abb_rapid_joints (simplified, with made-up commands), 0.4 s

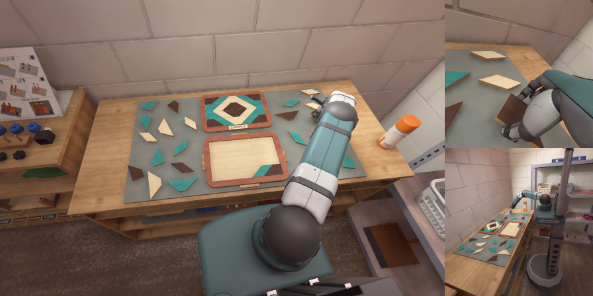R joints 44 81 49 11 25, 634 -507 73, 23 13 -96, 45 -89 -1, 32, tips 16 15 124, 15 80 125, 6 43 71. Torso joints 814. Base. Head -13 57. Camera 8 157 907, 53 -12 -84, -22 -98 0
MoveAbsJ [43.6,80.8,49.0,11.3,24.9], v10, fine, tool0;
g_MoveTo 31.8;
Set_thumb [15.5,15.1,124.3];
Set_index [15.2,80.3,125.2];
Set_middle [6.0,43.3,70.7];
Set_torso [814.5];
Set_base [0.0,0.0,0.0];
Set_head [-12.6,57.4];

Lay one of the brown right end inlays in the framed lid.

MoveAbsJ [40.0,65.3,79.4,-2.1,24.4], v400, fine, tool0;
g_MoveTo 16.8;
Set_thumb [15.2,23.5,123.1];
Set_index [15.6,71.6,124.2];
Set_middle [6.0,43.4,66.5];
